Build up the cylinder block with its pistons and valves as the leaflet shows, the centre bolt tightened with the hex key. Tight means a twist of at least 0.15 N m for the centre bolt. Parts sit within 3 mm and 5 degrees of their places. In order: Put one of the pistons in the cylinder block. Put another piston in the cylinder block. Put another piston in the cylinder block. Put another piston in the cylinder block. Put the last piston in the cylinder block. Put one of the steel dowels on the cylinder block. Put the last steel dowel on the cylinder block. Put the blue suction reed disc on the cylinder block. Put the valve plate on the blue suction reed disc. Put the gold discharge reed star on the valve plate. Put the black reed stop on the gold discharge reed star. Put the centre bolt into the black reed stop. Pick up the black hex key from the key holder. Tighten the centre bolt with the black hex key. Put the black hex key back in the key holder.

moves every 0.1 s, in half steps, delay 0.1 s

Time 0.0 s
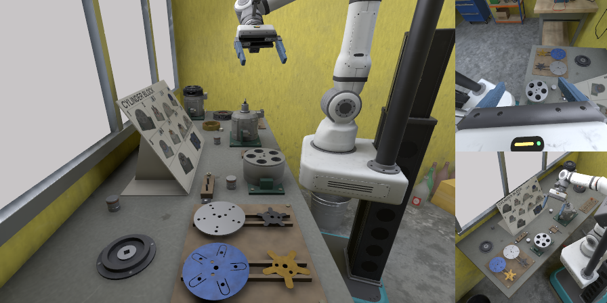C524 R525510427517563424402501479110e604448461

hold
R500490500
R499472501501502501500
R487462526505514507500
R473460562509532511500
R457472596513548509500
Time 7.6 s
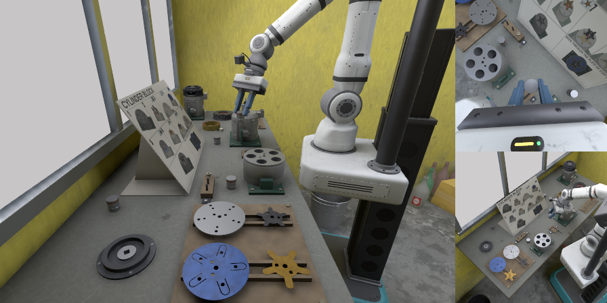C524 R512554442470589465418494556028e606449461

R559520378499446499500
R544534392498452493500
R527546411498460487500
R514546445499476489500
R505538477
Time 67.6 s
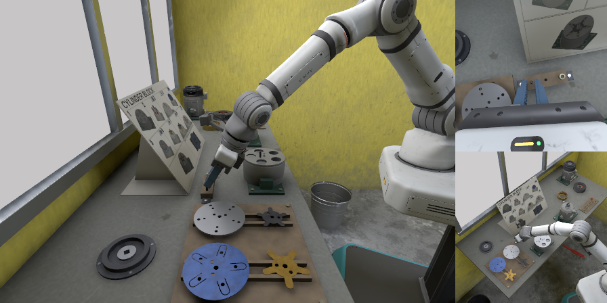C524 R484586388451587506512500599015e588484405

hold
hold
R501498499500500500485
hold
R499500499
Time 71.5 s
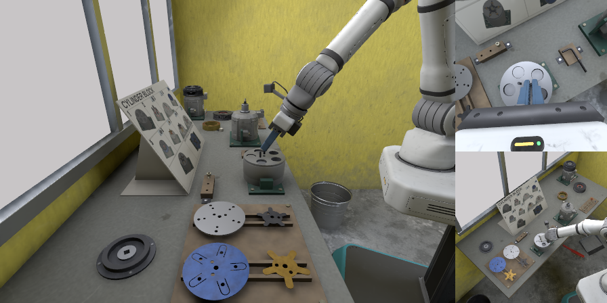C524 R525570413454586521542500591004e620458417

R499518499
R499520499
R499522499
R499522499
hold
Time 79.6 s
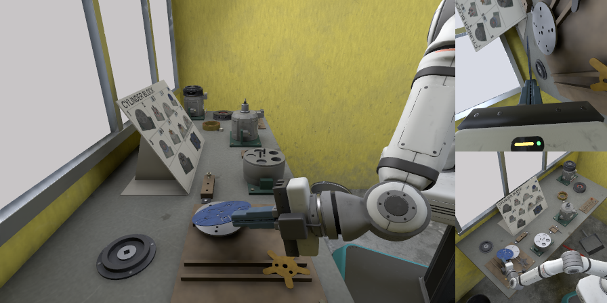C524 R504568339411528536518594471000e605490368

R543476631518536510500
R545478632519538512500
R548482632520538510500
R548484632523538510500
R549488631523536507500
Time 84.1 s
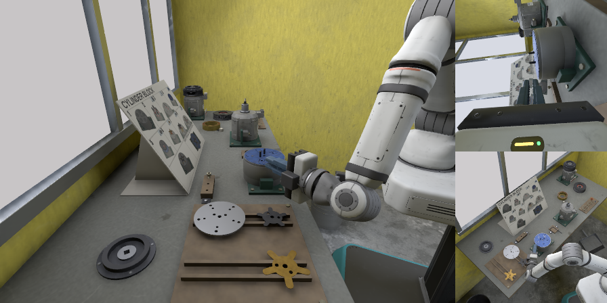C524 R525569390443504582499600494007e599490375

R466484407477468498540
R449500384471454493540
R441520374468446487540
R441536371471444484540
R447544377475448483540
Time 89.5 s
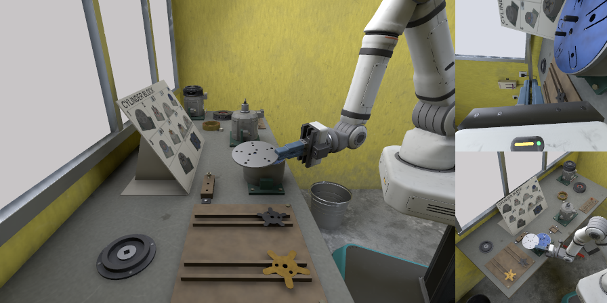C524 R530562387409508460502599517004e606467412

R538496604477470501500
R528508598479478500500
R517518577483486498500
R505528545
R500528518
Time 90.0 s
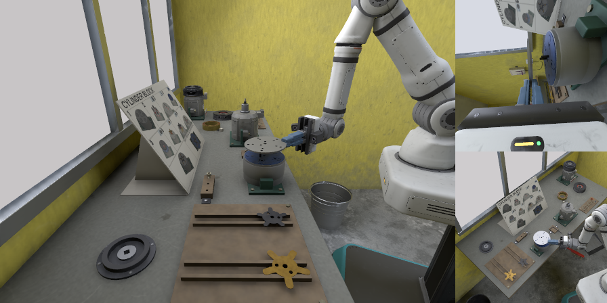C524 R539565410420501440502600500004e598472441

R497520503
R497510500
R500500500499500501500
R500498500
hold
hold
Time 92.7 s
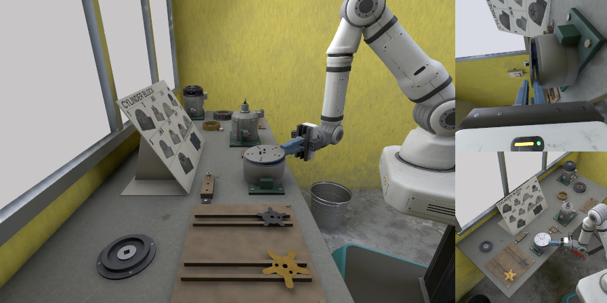C524 R539571410418502442502600500010e593477442

R503496503
R507496507
R515496511
R519498515
R520498513
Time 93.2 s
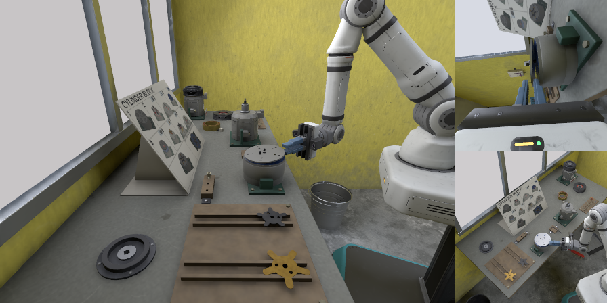C524 R541570412418502442502600500010e594477444

R513492515
R502482521
R496464529503500503500
R493446534509502505500
R491428513520500507540
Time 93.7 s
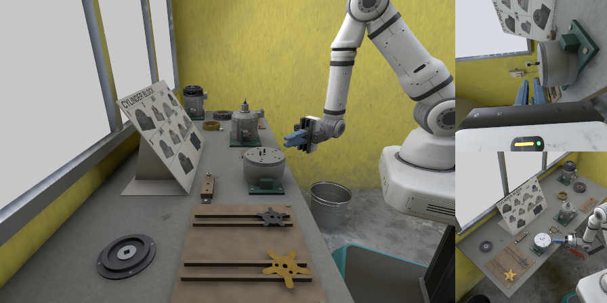C524 R542564418418502443500600503010e602470447

R490414475533496511540
R491414430542490511540
R489428401546486509540
R489448387548484506540
R487464380550484502540
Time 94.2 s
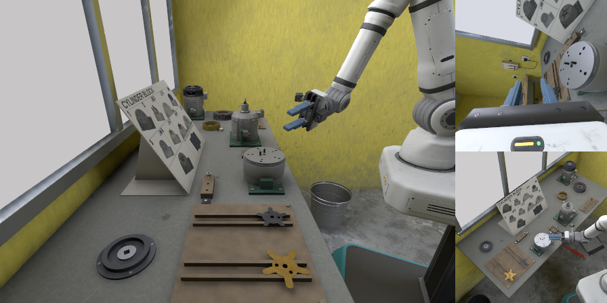C524 R539546404422514439492594533043e624456434

R490476377550484499532
R488486376549486496500
R488500376549488493500
R489510375549490490500
R490520377549492488500
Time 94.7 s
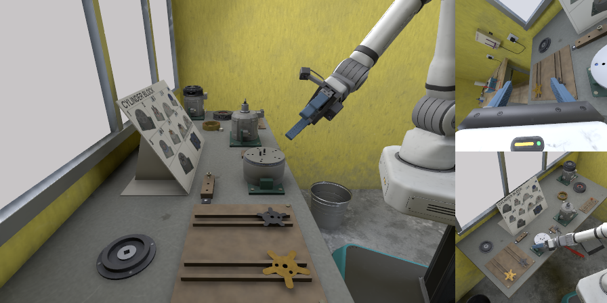C524 R536542373430543443488572568079e641451423

R488530379549494488500
R490542383549496488500
R490552386547498486500
R490562394546500485500
R491574403546504485500
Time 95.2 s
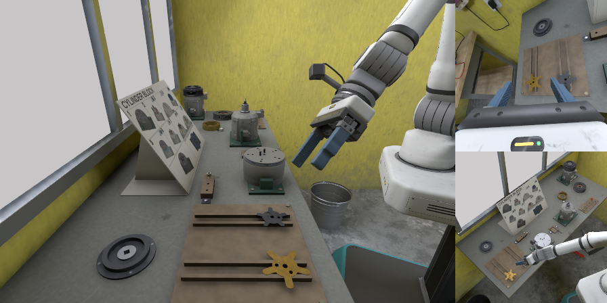C524 R533551342439571465492539592079e633454408

R490588416543504485500
R488600427540506485500
R483602450536506487500
R479592473528508490500
R477570493517506493500
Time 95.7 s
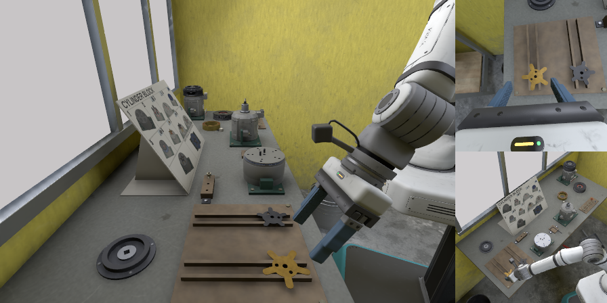C524 R530575324448585496499504600079e617471382

R479548500
R484528499
R492512500
hold
hold
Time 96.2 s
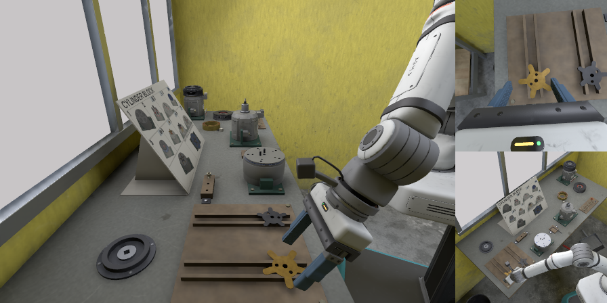C524 R526584323450587501501500600079e610480376

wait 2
R497504500
R494510500
R489520501
R487526499
R487524499497500500500
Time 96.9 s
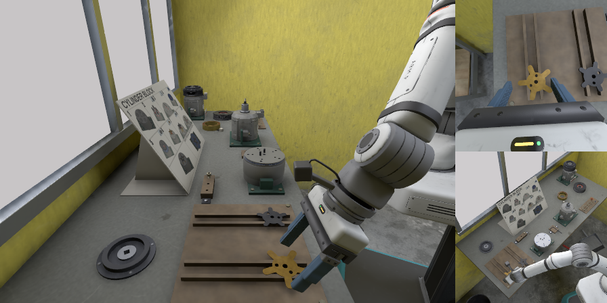C524 R524586323450587501501500600079e609481375

R493518499
R497508500
R500504500
hold
R500500500500500500480
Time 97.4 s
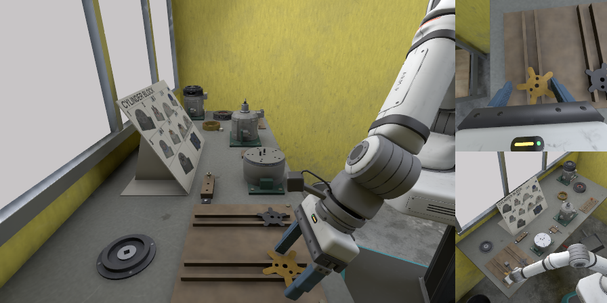C524 R523590323450586500501501600079e606484374

hold
R500500500
hold
hold
hold
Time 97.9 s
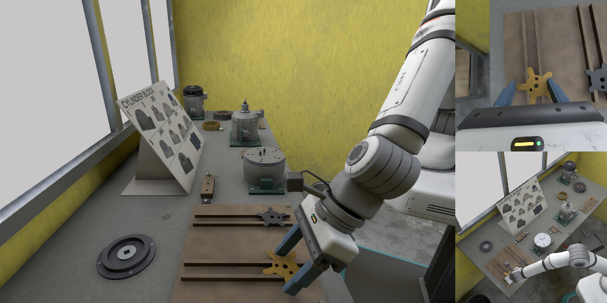C524 R522590323450586500501501600065e606484374

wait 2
R500482500
R500462506500502500500
R499446531500514500500
R498442565499526499500
R497444599497542497500
R495446622498556496500
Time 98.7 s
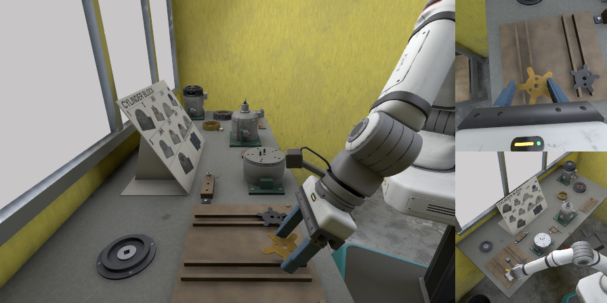C524 R522579332451587505513502599065e610476381

R495454633498568496500
R498458636498574496500
R500460640499578499500
R500462640500580500500
R500468640503582500500
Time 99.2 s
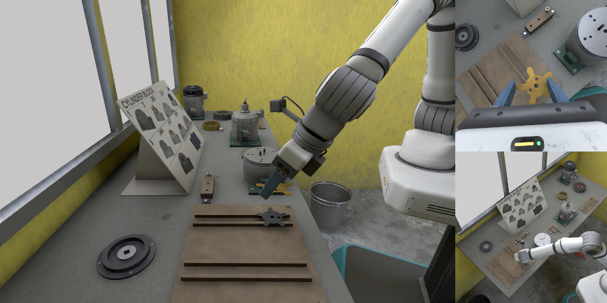C524 R522569362462588527563504578065e611470392

R500472640503580500500
R500478640504578501500
R501484639506572500500
R502500620507560498500
R502514596506546497500
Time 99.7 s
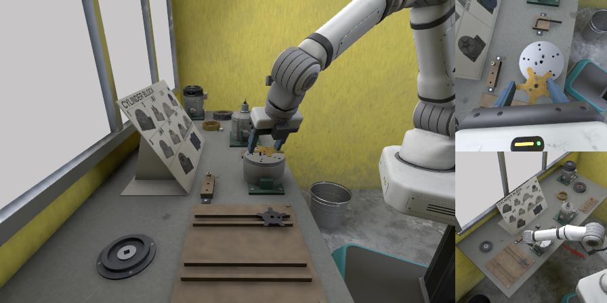C524 R523562401491588547599503515065e604469405

R501526555504526498500
R500532521
R500524503
R501510499
hold
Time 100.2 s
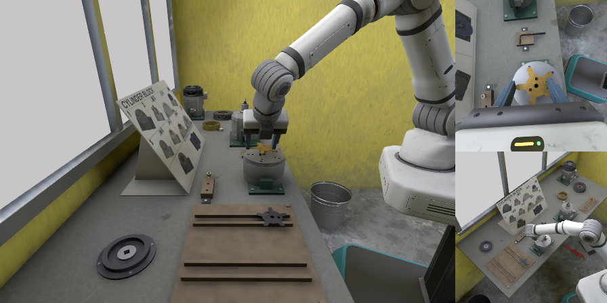C524 R523568411499587550600501499065e600472407

hold
hold
hold
R500502500500502497500
R500504500500506497500
R499506501500508500500
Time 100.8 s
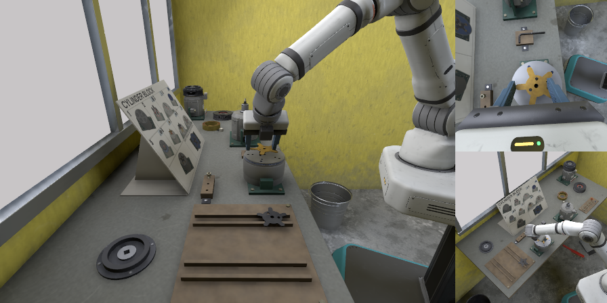C524 R523568411500587550600500498065e600472406

R500506500500506500500
R500506500
R500506500
R500506500
R500506500500498500500
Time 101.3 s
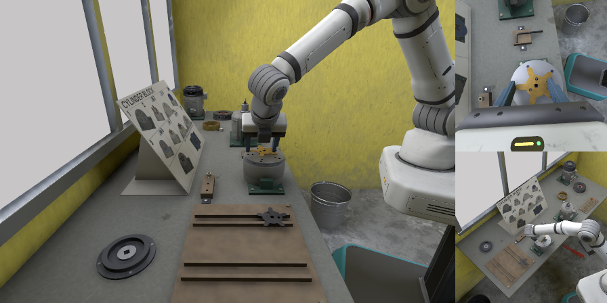C524 R523570411503587550600500495065e598474406

R500506500
R500506500500498500500
R500506500
hold
hold
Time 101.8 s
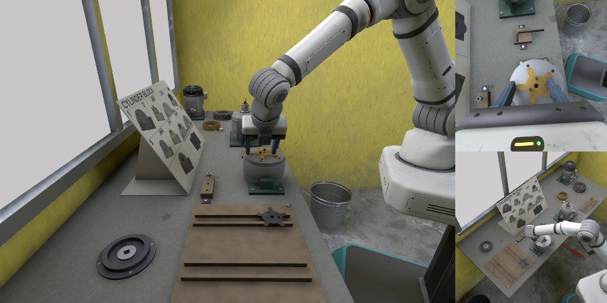C524 R523572411502587550600500496065e598474406

hold
R500500500500500500510
R500500500500500500509
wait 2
R500490500
R500476500
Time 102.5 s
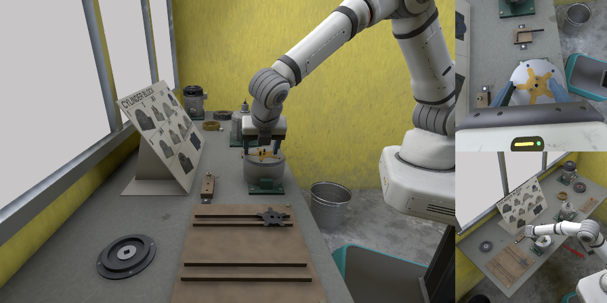C524 R523572411502587550600500496074e598474406

R501464490499492501500
R500458473496478504500
R503468446496456504500
R509488419496430504500
R511508402496412502500
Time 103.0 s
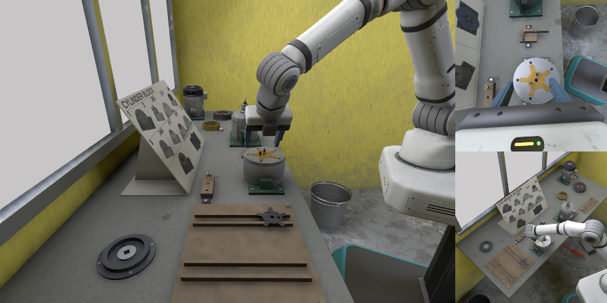C524 R523564406492587548599502512074e604469406

R512516400497406500500
R512522403500404500500
R514528404501402501500
R515534400501404501500
R517542397504406501500
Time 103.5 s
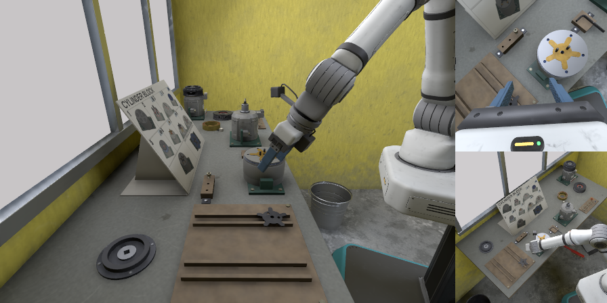C524 R526568381459587527559503581074e616463401

R512548406504420501500
R504552430503442500500
R492548461500468500500
R487540485500486500500
R487526496
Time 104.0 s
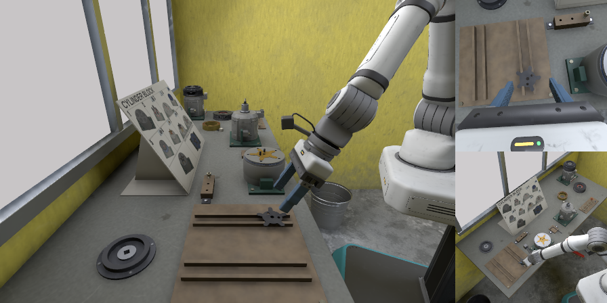C524 R527580361450587502503500600074e614466396

R492514500
R496504502
hold
hold
hold
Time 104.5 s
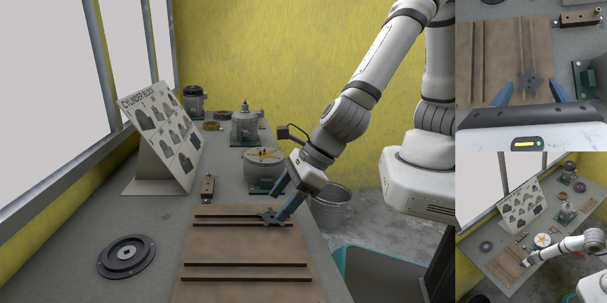C524 R525584360450587501501500600074e611468395

R497504500
R494510500
R489520501499502499500
R486524501
R489522501
R493516502
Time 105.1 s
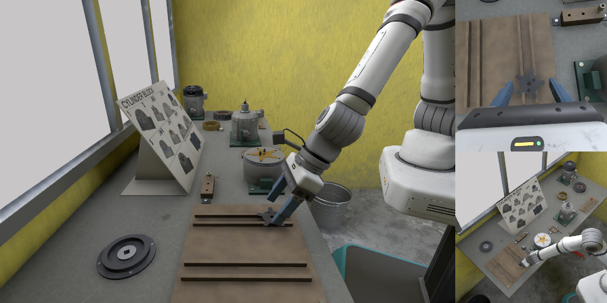C524 R523588360450587501502500600074e608471394

R497508500
hold
R500500500
R500500500500500500479
hold
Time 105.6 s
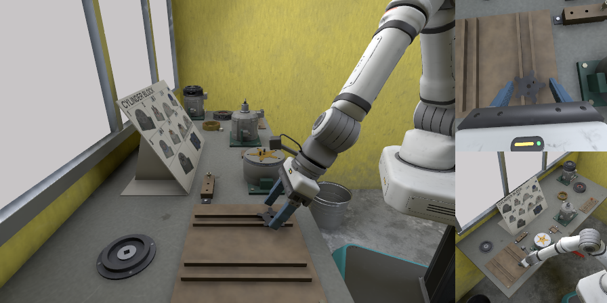C524 R522589360450587501502500600074e607472393

hold
hold
hold
hold
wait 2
R500482500
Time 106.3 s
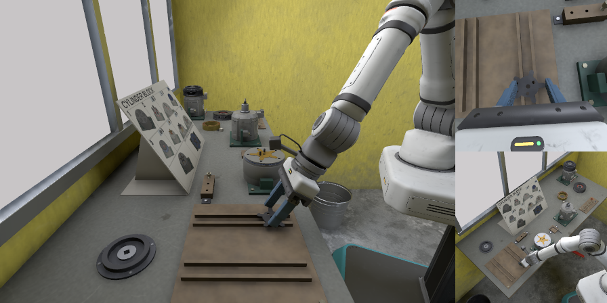C524 R522589360450587501502500600058e607472393

R500464503497504500500
R501450511487526499500
R500450521474552498500
R497454530466574499500
R499460537460586496500
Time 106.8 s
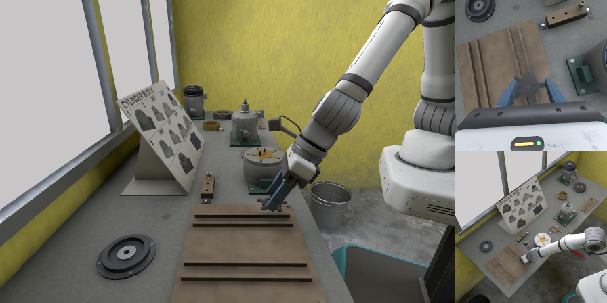C524 R522580363451587502526512596058e611468397

R501468538459592495500
R502472537460592494500
R502474534460592494500
R500476533460592494500
R500478533461592492500
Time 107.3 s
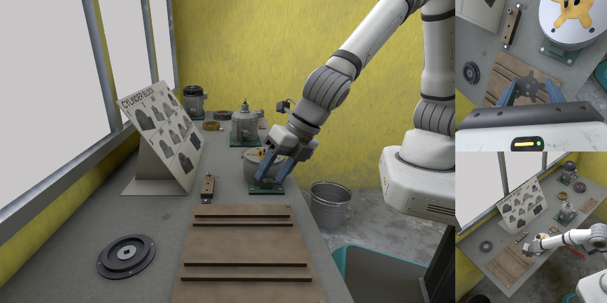C524 R523571373460591506588537530058e614464403

R502480531463592491500
R502482531463592491500
R502482531463592491500
R503484530463592488500
R501484528464594486500
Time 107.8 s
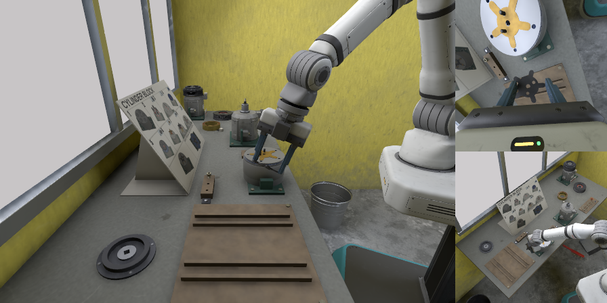C524 R523567381471596503584527453058e614463407

R501484528467594483500
R501486528468592482500
R503486530468592482500
R502488531469594480500
R502488531469592477500
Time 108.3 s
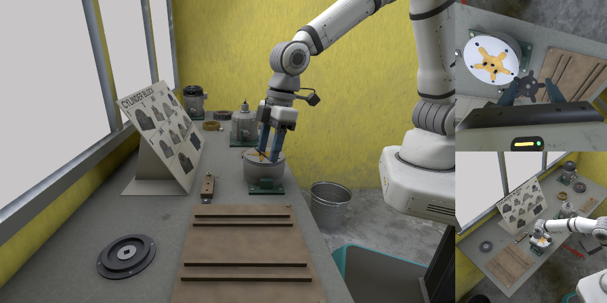C524 R524563389485598490513492401058e612462414

R500488530470592476500
R499488531470592473500
R500490533470592470500
R500492535470590468500
R501494538471590466500
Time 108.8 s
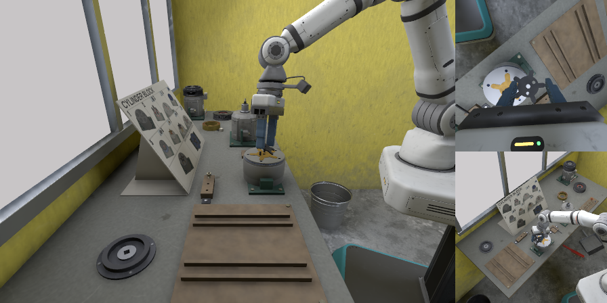C524 R524561396493596474441475423058e610463420

R499498540473588462500
R501504541472586459500
R498514538474578460500
R500524533478564464500
R500532518486538477500
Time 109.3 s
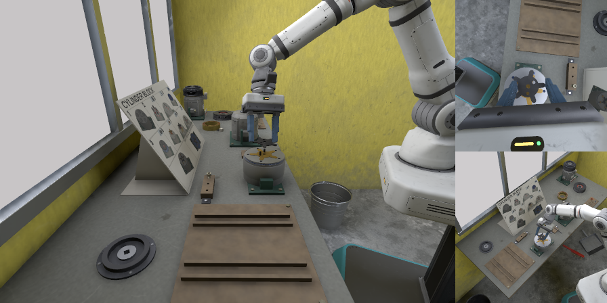C524 R524563407499588452400496495058e605466430

R499532507495516490500
R500522500
hold
R503502500
hold
